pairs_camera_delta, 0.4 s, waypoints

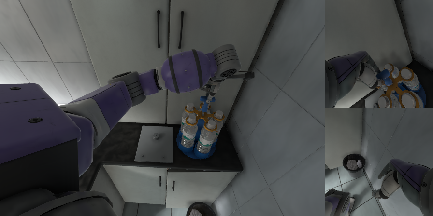R 248 735 431, -28 70 66, 80 -21 56, 25, tips 15 19 125, 15 75 126, 7 44 74, -10 40 66. L 196 -44 569, -3 77 64, -12 64 -76, 9, tips 15 -28 124, 16 -59 126, 7 -45 63, -10 -43 56. Base. Head 40 40. Camera 1445, 0 -77 -64

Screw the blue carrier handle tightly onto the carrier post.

R: position x=+0 y=+0 z=+0 thumb thumb_x=+0 thumb_y=+0 thumb_z=+0 index index_x=+0 index_y=+0 index_z=+0 middle middle_x=+0 middle_y=+0 middle_z=+0 ring ring_x=+0 ring_y=+0 ring_z=-1 | L: position x=+0 y=+7 z=+5 grip=-9 thumb thumb_x=+3 thumb_y=-18 thumb_z=-5 index index_x=+3 index_y=+17 index_z=-6 middle middle_x=+0 middle_y=+0 middle_z=+0 ring ring_x=+0 ring_y=+0 ring_z=+0 | base forward=+1 left=+0 turn_left=+0.0
